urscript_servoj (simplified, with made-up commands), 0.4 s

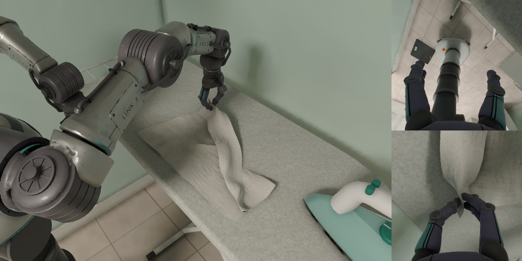R joints 114 9 -4 48 0 -66 -144, 456 -257 927, 0 0 -100, -71 71 0, 0, tips 0 2 96, 8 11 97, -8 14 97. L joints 117 3 69 114 109 63 11, 224 -30 927, 0 0 -100, 0 -100 0, 83, tips 0 50 96, 8 -49 97, -8 -49 97. Torso joints 309. Camera -152 -463 1404, 69 30 -66, 35 -94 -6
right: servoj([1.9939, 0.1522, -0.0639, 0.8320, -0.0008, -1.1576, -2.5208])
right: rq_move(255)
right: set_thumb([0.000, 0.002, 0.096])
right: set_index([0.008, 0.011, 0.097])
right: set_middle([-0.008, 0.014, 0.097])
left: servoj([2.0378, 0.0541, 1.2107, 1.9886, 1.9047, 1.1050, 0.1969])
left: rq_move(0)
left: set_thumb([0.000, 0.050, 0.096])
left: set_index([0.008, -0.049, 0.097])
left: set_middle([-0.008, -0.049, 0.097])
set_torso([0.309])

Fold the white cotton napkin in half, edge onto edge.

right: servoj([2.2498, 0.0523, -0.0271, 1.2651, -0.0100, -0.9842, -2.4897])
right: set_thumb([0.000, 0.012, 0.089])
right: set_index([0.008, 0.001, 0.093])
right: set_middle([-0.008, 0.006, 0.094])
